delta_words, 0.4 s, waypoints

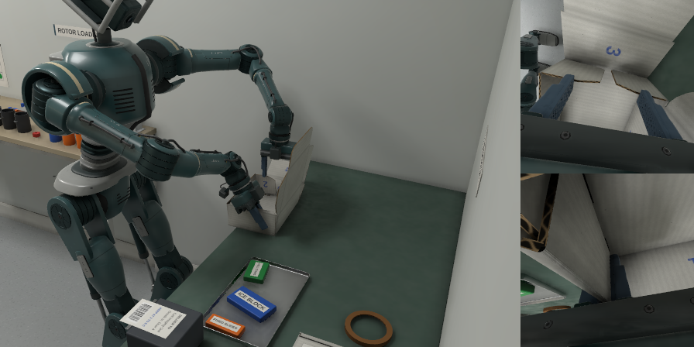R 33 760 1228, 52 83 -21, 37 -1 93, 9. L 78 707 1450, 1 100 1, 94 0 -35, 83. Base. Camera 1592, 1 44 90, 100 -3 0

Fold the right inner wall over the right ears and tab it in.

R right 1 away 1 ccw 1 tipright 1 open 6 L left 1 down 13 away 1 tipaway 0 close 2 B500500500
